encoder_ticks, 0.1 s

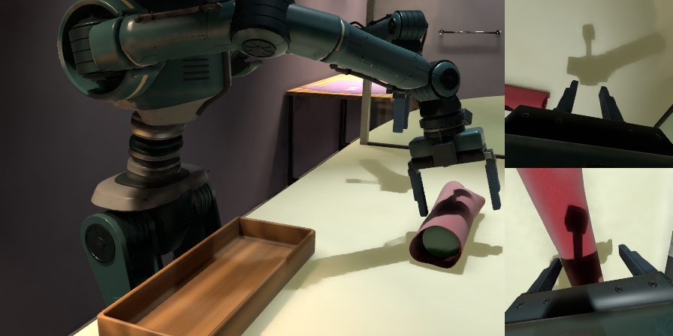R joints 100 3 -122 58 -76 60 -38, 621 -35 59, 26 0 -96, 96 0 26, 104. L joints 83 50 -75 104 88 -100 54, 458 233 132, 0 0 -100, -2 100 0, 39. Torso joints 482. Base. Camera 720 -952 363, -45 85 -27, 88 47 0
3191,2085,657,2705,1184,2734,1616,104,2997,2622,1189,3227,3050,912,2661,39,482,0,0,2048

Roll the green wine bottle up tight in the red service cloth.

3186,2070,671,2650,1198,2756,1575,104,2997,2622,1190,3227,3050,912,2661,39,482,0,0,2048
